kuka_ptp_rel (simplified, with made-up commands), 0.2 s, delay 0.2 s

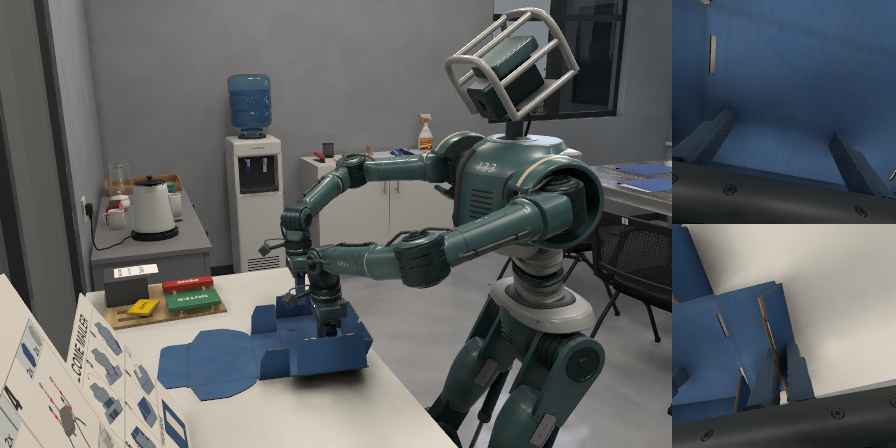R joints 83 40 -99 91 87 -74 51, 491 -184 52, 0 6 -100, 0 -100 -6, 9. L joints 78 15 -100 82 80 -76 69, 468 27 15, 0 0 -100, 0 -100 0, 100. Torso joints 406. Base. Camera 695 1235 635, -20 -94 -26, -98 21 -2

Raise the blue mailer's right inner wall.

R: PTP_REL {A1 0.01, A2 0.15, A3 0.00, A4 0.13, A5 -0.19, A6 0.05, A7 0.02}
L: GRIP(99.9)
